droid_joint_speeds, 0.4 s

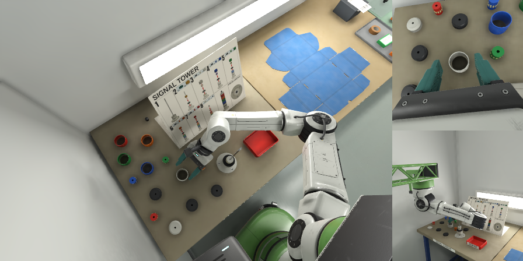R joints 72 72 -106 112 -75 55 -60, 698 76 74, 1 70 -71, 100 -2 0, 65. Torso joints 354. Base. Camera 602 138 860, 22 -25 -94, -70 -72 2

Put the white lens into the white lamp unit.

[-0.06, -0.10, -0.10, -0.07, -0.11, -0.08, -0.01, 0.31, 0.000, 0.000, 0.000, 0.000]
